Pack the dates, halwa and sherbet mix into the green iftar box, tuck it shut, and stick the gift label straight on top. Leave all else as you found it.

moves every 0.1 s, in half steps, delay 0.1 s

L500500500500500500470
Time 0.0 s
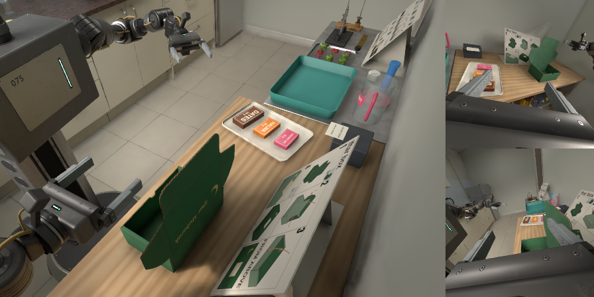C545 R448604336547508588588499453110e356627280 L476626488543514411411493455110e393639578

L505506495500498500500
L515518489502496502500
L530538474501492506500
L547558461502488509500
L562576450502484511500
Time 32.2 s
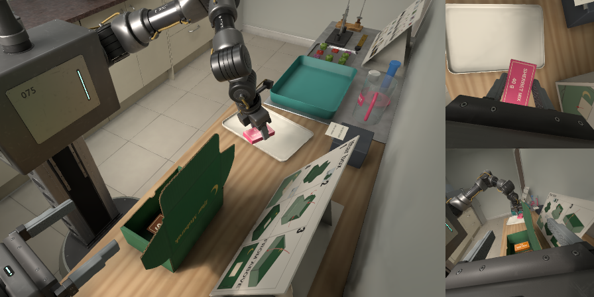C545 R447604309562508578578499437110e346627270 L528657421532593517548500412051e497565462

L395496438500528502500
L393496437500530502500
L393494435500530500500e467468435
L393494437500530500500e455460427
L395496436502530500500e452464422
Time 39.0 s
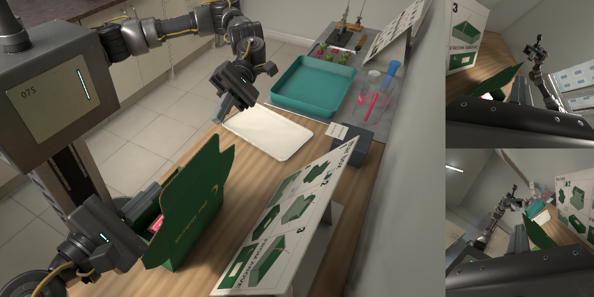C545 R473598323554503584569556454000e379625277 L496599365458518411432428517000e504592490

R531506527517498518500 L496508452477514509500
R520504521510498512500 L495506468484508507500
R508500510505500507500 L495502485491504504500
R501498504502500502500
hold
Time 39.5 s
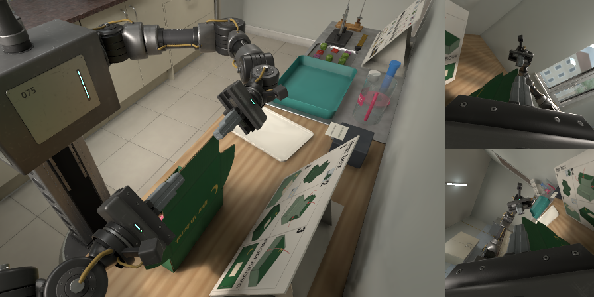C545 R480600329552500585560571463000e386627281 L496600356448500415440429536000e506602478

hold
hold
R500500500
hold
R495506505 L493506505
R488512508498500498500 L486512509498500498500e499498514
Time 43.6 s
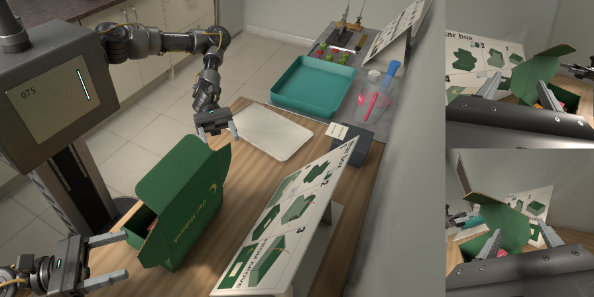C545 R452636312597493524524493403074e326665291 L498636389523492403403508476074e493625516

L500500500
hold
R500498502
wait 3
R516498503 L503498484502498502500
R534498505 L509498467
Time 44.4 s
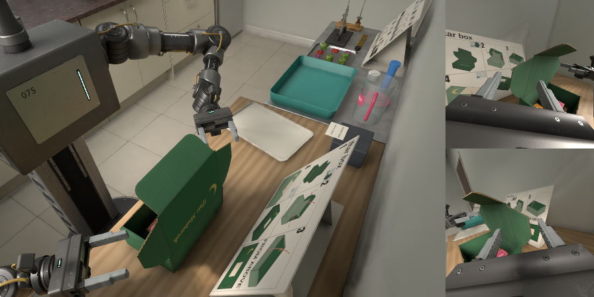C545 R452636312597493524524493403074e326665291 L499636389523492403403508476074e493625516

R557496509502502502500 L518496445502498502500
R572496510503502505493 L523498431501496504494
R571496514503506505500 L519496431503494505500
R556498516502508502478 L511496441501492504476
R531498519502514500500 L498496463500486502500
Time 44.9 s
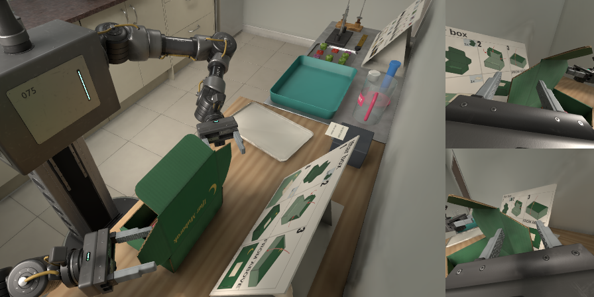C545 R466636314597494522521495402061e341668292 L503636375527495404404505473067e498626504

R508498520502518500480 L485498482500482502474
R495502521502520500500 L479500493500480500500e500534461
R493502523500522500481 L479500495500478500490
R499500524500524498500 L479502491498476500485
R500502520500524498488 L481502492498474502482
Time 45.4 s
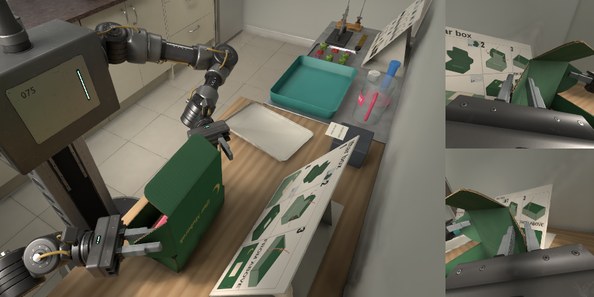C545 R468635319600494506506496400020e347675299 L500635371541495409409504459022e499633494

R500500520502524498500 L483500492498476502500
R499502514502522500540 L489500495500478502540
R498502510502514500540 L492502498500486500540
R499500504500506500540 L496502499500492500540
R500498500500498500540 L500500500500500500540
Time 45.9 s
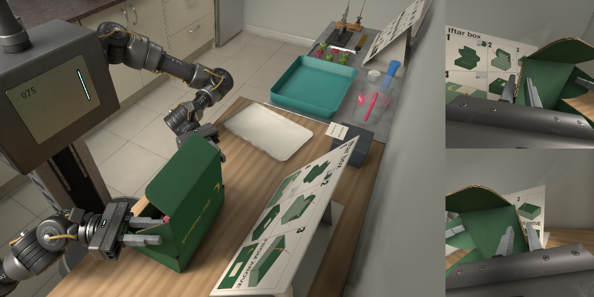C545 R468636322599494491491497400033e352686314 L497636370554494416416503445027e494649481

R500496500498490500540 L500496500498508498540
R498494500498480500540 L500492502500522498540
R496492499498468502540 L499490504500532498540
R494490499498460502528 L501490506502540498533e530384576
R495492497498458502500 L499494506504542499500
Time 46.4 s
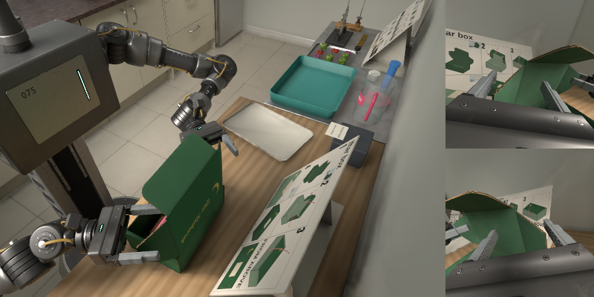C545 R468634322600494506506495400104e350679304 L497634370542493410410504458099e498640488

R501492494497456503500 L504492501504544499500
R508492493497456503500 L509492496504544501500
R516490491497456503500 L518492492504546499500
R521492490498456502500 L521494488504546499500
R521492486498458502500 L521492488504544499500
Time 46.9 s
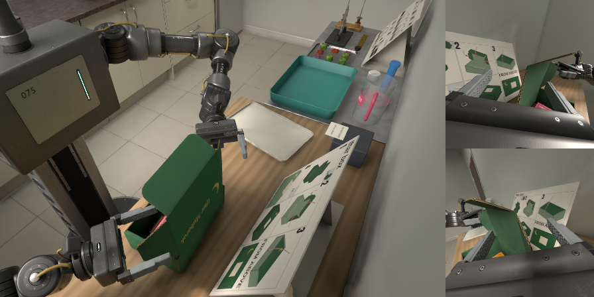C545 R469632321591496541540494409110e348663288 L499632369507495400400506492110e501621499

R520492486498458502500 L519492488504542499500
R515492489498466502500 L516492491502534498500
R512492492498474502500 L513496495502526498500
L507498497
R502496500500494500500 L502496498500506500500
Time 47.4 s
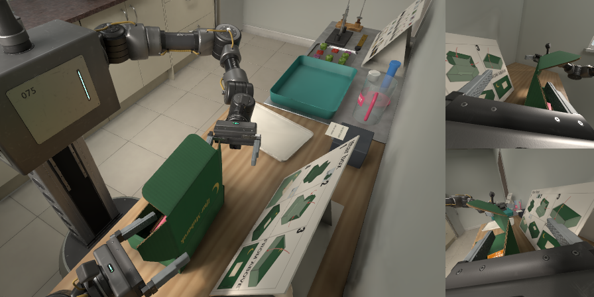C545 R473631318576498565564493424110e359653282 L503631367479498402402506521110e502615496

hold
hold
hold
hold
R509502506498496500500 L496500501500498498500
R515502514498492500500 L490500500500496498500
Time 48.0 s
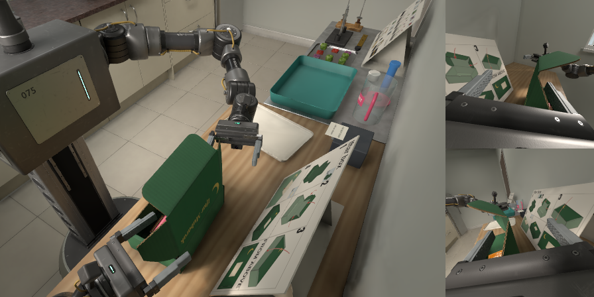C545 R473630318575497566565493425110e360652282 L503631367478498403403506522110e503615495

R517500526498486500500 L480500496e501494496
R510500537500484502500 L471500494500500500500
R498500547500486502500 L456498488500506498500
R487500548500488502500 L450498487500508498500
R484498554498490500500 L447498482500510498500
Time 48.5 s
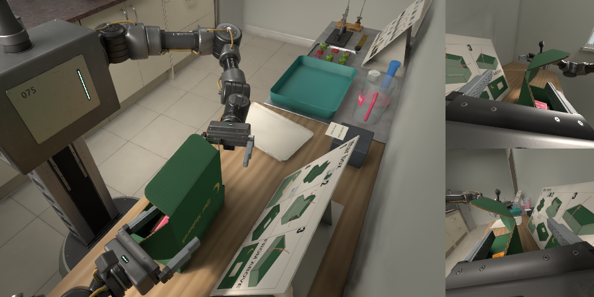C545 R475631326568499573573493432110e367649283 L496631366477498403403508523110e503614495

R490496553500490500500 L449496479500510500500
R494496554500490500500 L452496475500510500500
R498494555500492500500 L453494471500508500500
R500492553 L455490470
R503488552500498500500 L460488469500502500500
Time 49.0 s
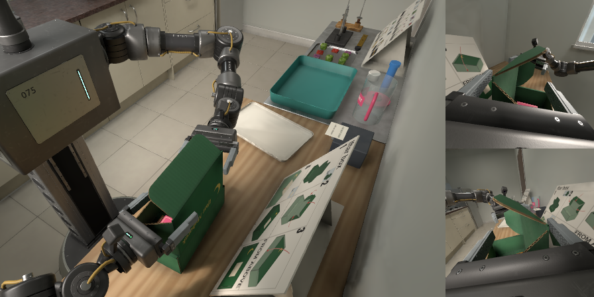C545 R473630339562499578578492438110e369651284 L484630360470499405405508530110e504614489

R503490542 L469488473
R503490531 L476492478
R502496517 Le503490486
L495498497
hold
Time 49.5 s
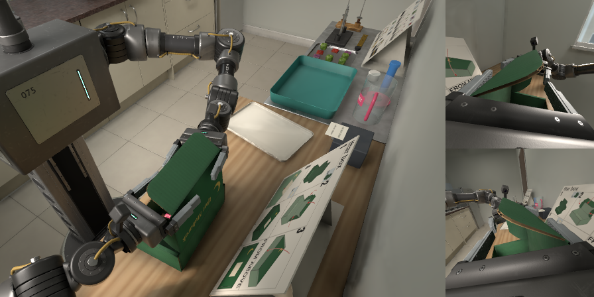C545 R474628346562499579579493439110e373653287 L479628355469499405405508530110e505614483

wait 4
R500500498
hold
hold
hold
R495504505497500495500 L493504503499500496500
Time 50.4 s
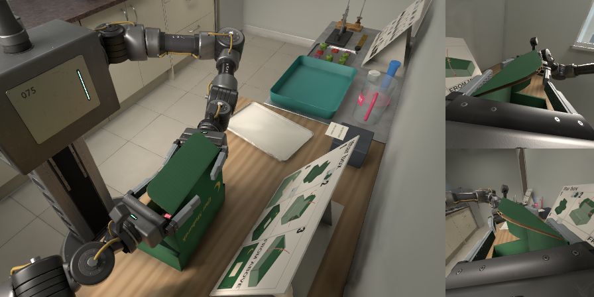C545 R474628346562499579578493438110e373653287 L479628355469499405405508530110e505613483

R485508511496500491500 L484510509496500491500
R474516517493498484500 L472518514493500486500
R467522521490498479500 L465522521490500481500
R464528523489498477500 L462526522487500477500
R464530523489500477500e464534513 L463530520487500477500
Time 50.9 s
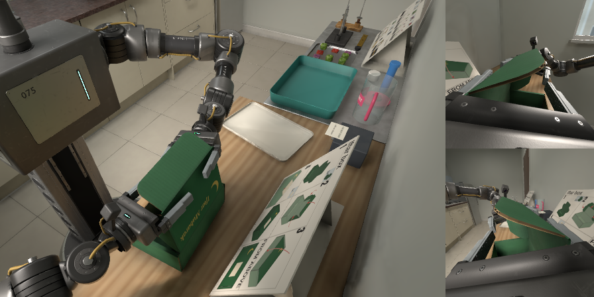C545 R469631349561497579577480440110e369656287 L473631358469497405407519530110e505616484

R467534521487500477500 L467536517487498477500
R467540517487500475500 L467540517487500477500
R470542514487496477500 L472540516489502477500
R469540510486492479500 L475540519491508477500
R469534503487484487500 L480534524497516479500
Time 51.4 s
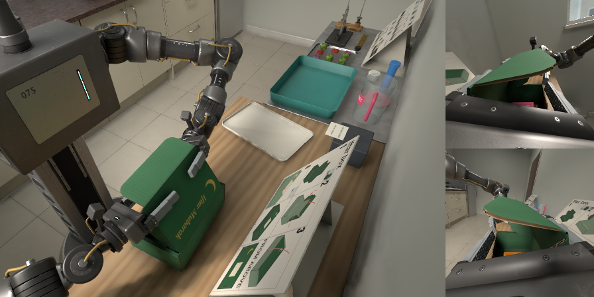C545 R461640353559494581572459444110e360662289 L466640363468494406413541527110e503623486

R466530497485476495500 L483530531505524485500
R469520493487476501500 L488518528508524490500
R475512492489480504500 L493512523510520494500
R485506495 L497506514505512497500
L499502506
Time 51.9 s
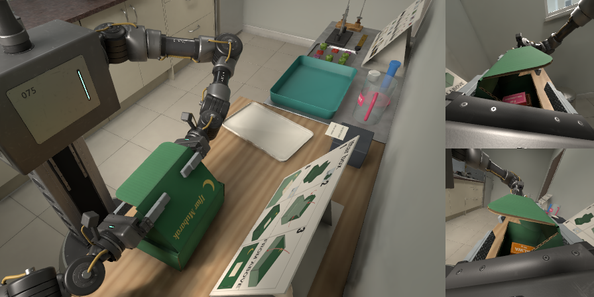C545 R454646353545502589578451462110e360657285 L463645369452502412424549543110e503621489

hold
hold
L505498507
L513496517
L525496542502500502500e493484541
L537496565503500505500e487478567
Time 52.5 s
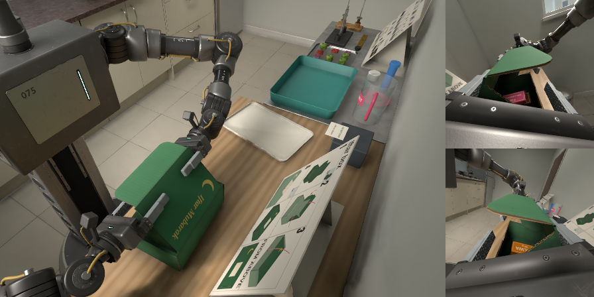C545 R454646353544502590579451462110e360656285 L464645370451502413424548543110e503620491

L547498584504500509500e479480584
L548500586506500511460e475484585
L547508566509500516460e479494557
R500500500500498500500 L544518534511498523460e490502528
L541528501514498530460
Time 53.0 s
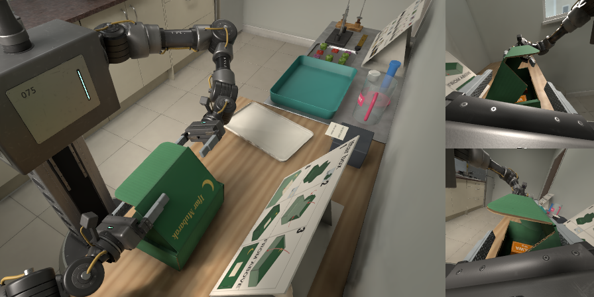C545 R454646353544502590579451462110e360656285 L474645388451502413420541545103e499616508

L539534482517498534460
L537534473518498537463
L537534473519496535500
L529528478514498528500
L522520484510498521500
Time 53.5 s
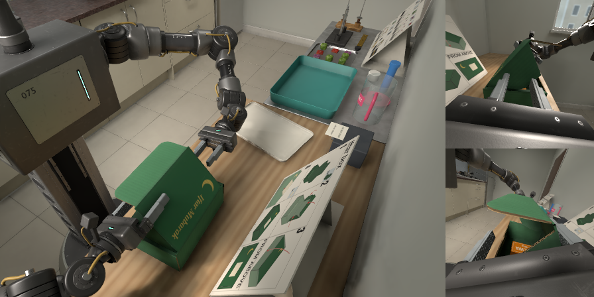C545 R454646352544502590579451463110e360656285 L483653385453501412412511547037e499621503

L510510490
L505504497503498505500
hold
hold
hold
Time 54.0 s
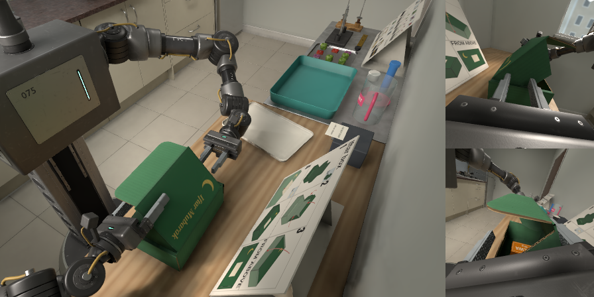C545 R454646352544502590579451463110e360656285 L486656383453500411411500547037e500623501

L497502495
L494506489
L489512483498502500500
L488514481
R498498502502502502500 L491514486
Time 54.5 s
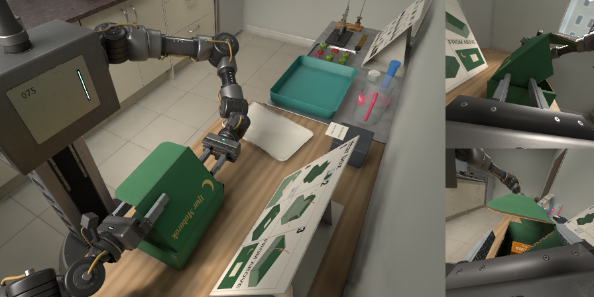C545 R454646352544502590579451463110e360656285 L485657381453500412412500547037e500624499

R495496503503502505500 L495512493
R489488506507506514500 L498510498
R484482507509508523500 L498510500
R483476504512508531500 L500512500
R487474501512506538500 L500514500502500498500
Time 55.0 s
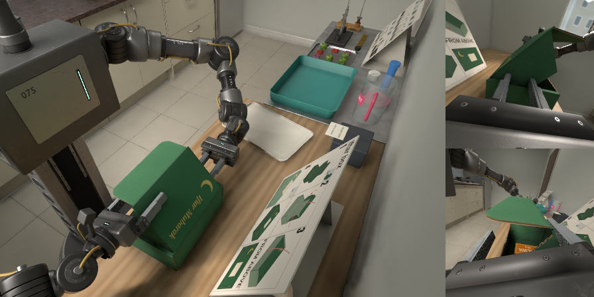C545 R452643353547503588582462457110e358657285 L484659379453499412412501547037e500627497

R490474498511502541500
R494474499511502543500
R497476497511500541500
R500478498513500542500
R505480495513500542500
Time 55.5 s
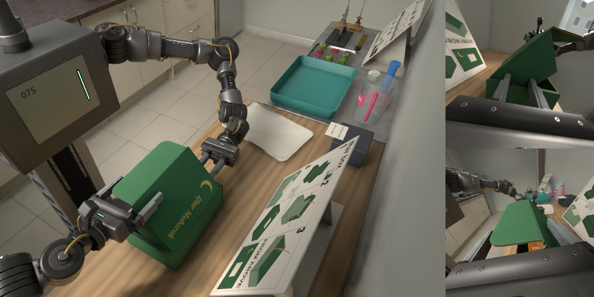C545 R450637353547510588588495453110e358653282 L484659379452498412412501548037e500627496

R509482496513500542500
R509482496514498540500
R509484496514498540500
R510486494512498539500
R511488494510498537483
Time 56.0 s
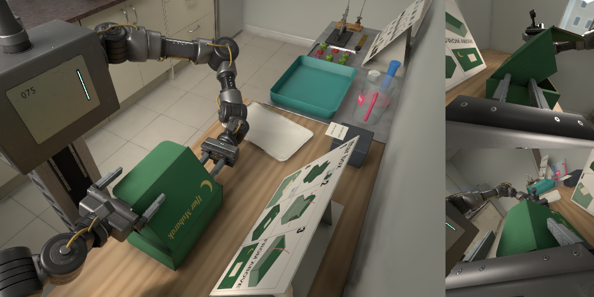C545 R452633353542516589584530455110e365648281 L484659379452498412412501548037e500627496

R518500494501498525500
R520510494493496515475
R520514494489494506500
R513510497491494502500
R509506498
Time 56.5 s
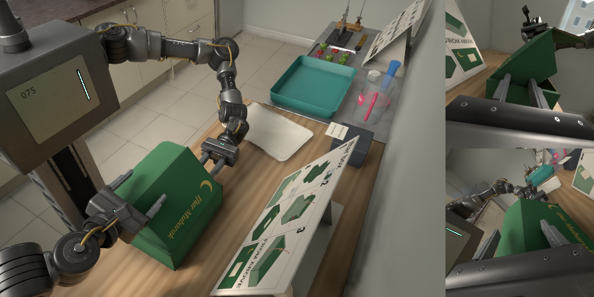C545 R456633351536524590580542457085e372642280 L484659379452498412412501548037e500627496

hold
hold
hold
R500506500495500495500
R498510502491502486497
R495518503485504476500
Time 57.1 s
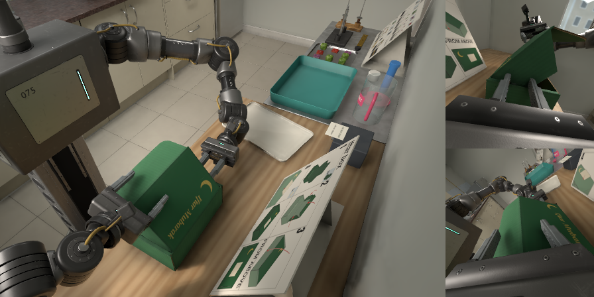C545 R456634351536526590581539456085e374640280 L484659379452498412412501548037e500627496

R493522503482504469493
R494524501481504465500
R496522499479502465493
R501522496479502465500
R505520495480500463491
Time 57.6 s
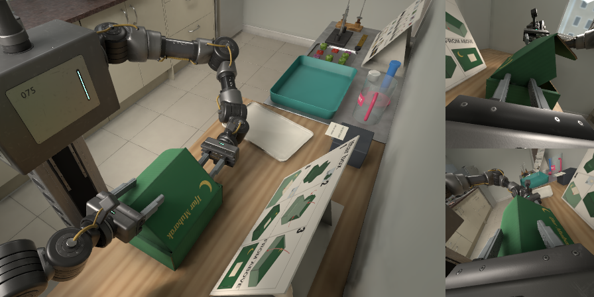C545 R455639352546528584586509450071e367643279 L484659379452498412412501548037e500627496

R507522495480500463500
R510520494478500462490
R510520494477500464500
R508520493479500467494
R507518495482500471496
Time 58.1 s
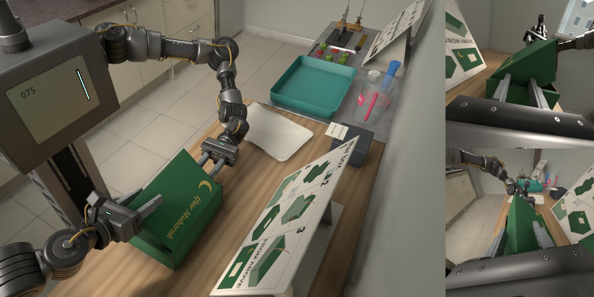C545 R456643351554527580584474452049e363646280 L484659379453498412412501547037e500627496

R505518497485502474500
R500520500487502477497
R493526503488502479490
R489532506489500483500
R484536509492500490508
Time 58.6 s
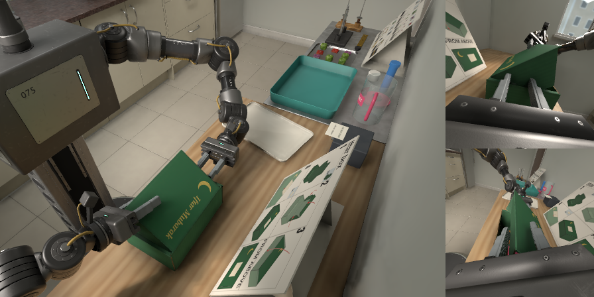C545 R455647351560524576576452455043e358650281 L484659379452498412412501548037e500627496

R484534509498500502500
R486528507506500511507
R491522504513500523500
R491518504519500533506
R489516506520500537500
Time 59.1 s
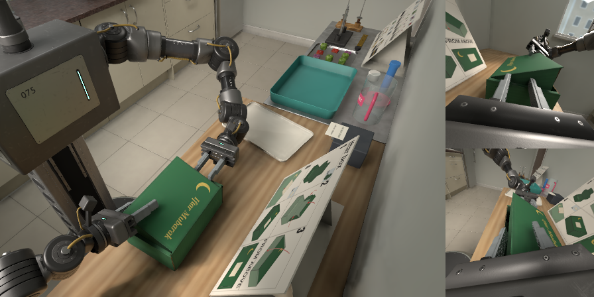C545 R452653353558525577578458454052e354653282 L484659379453498412412501547037e500627496

R489516506522500540518
R486516507520500537500
R486516507519500535511
R484518509516500530500
R486520507513500523500
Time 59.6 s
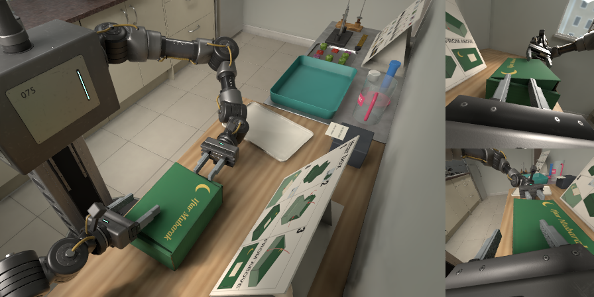C545 R448656355551527582586490450081e355653282 L484659379452498412412501547037e500627496

R490518506507500516500
R498516502504500509500
R502512500
R502510500
hold
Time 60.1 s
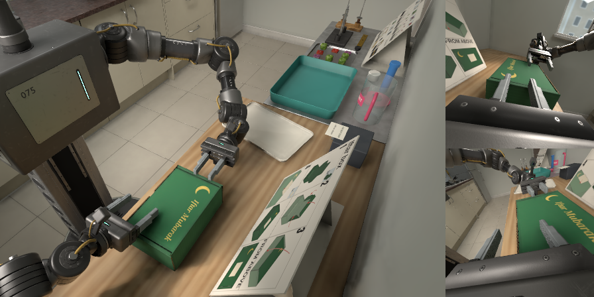C545 R447659356549528583586500450080e354654282 L484659379452498412412501548037e500627496

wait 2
R501496496 L503504505
R497486493 L508494508505500497505
R492472482 L521478517506498493500
R482462471 L536464524509494488500
R472462453 L552460532513490480500
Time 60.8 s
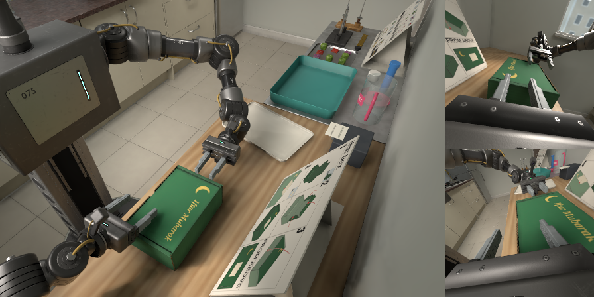C545 R446657355548528583586500450081e354653281 L486657380453501412412501547038e500625498

R462466438 L568468535518488475500
R457472427 L580476538521486472500
R455474425 L586478539523486470500e492428535
R456478429e442466485 L587478542523486468500e492428527
R459480434 L587478542523484468500e491432521
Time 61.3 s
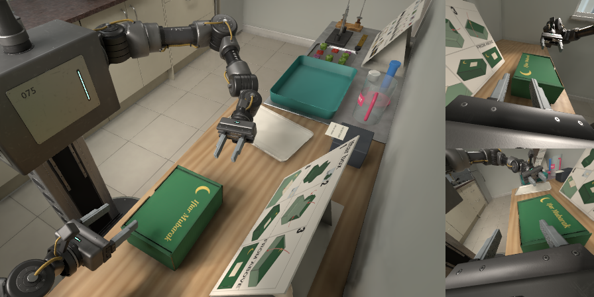C545 R437649340549528583586500449081e342644276 L502650389464521409409513539042e499610507

R470486448 L587480544523484468500
R481488465 L589478542521484468500
R491494484 L589478542521484468500
L589484544523484468500
L585490541523486468500
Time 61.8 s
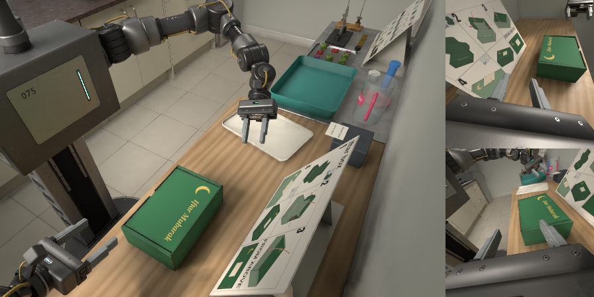C545 R431646329548528583586500449081e333638274 L523645399485545412410531531042e497596512

L583500541523484468500
L577510540523484468500
L575518539523484468500
L575520541523484468500
L575520539523484468500e503480486
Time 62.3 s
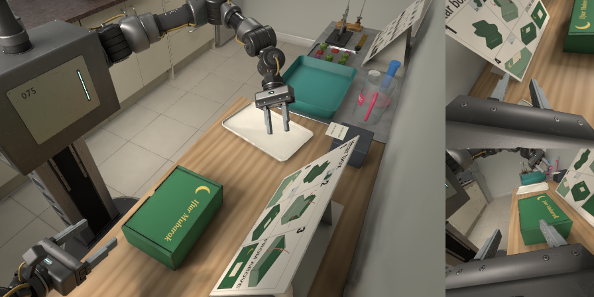C545 R431646329548528583586500450081e333638274 L543645409509561422417548527042e496589512

L575520539523484468500e503482486
L575518539521484468500
L575518541521484470500e504502491
L576518544521484468500e506510489
L577518542523484468500
